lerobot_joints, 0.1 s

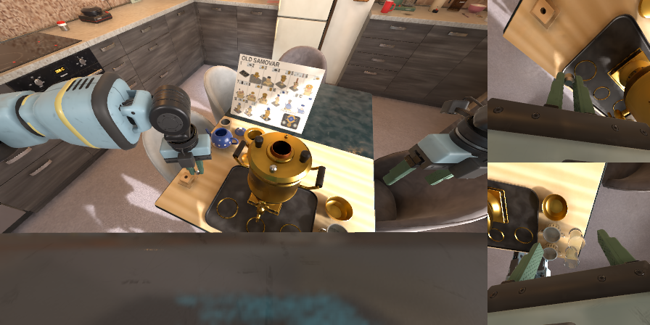R joints 127 85 -98 131 -82 97 -134, 331 -383 1053, 0 -1 -100, 0 -100 1, 88. L joints 109 38 -95 118 88 -86 87, 407 139 974, 1 1 -100, 12 -99 -1, 16. Torso joints 467. Base. Head 0 54. Camera 146 0 1376, 58 0 -81, 0 -100 0
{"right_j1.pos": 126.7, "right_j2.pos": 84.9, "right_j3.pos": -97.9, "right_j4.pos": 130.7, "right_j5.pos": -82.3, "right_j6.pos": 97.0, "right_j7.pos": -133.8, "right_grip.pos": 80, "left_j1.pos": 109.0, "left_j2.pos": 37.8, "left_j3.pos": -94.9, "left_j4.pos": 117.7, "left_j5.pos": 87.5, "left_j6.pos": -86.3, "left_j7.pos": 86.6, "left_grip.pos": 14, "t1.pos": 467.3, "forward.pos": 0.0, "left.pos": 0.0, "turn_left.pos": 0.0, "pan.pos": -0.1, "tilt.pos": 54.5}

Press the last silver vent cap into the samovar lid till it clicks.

{"right_j1.pos": 126.4, "right_j2.pos": 84.9, "right_j3.pos": -98.2, "right_j4.pos": 130.6, "right_j5.pos": -82.5, "right_j6.pos": 96.7, "right_j7.pos": -133.9, "right_grip.pos": 80, "left_j1.pos": 112.1, "left_j2.pos": 32.5, "left_j3.pos": -91.6, "left_j4.pos": 113.3, "left_j5.pos": 92.6, "left_j6.pos": -89.7, "left_j7.pos": 87.3, "left_grip.pos": 0, "t1.pos": 468.7, "forward.pos": -0.2, "left.pos": 0.0, "turn_left.pos": 0.0, "pan.pos": -0.1, "tilt.pos": 54.4}
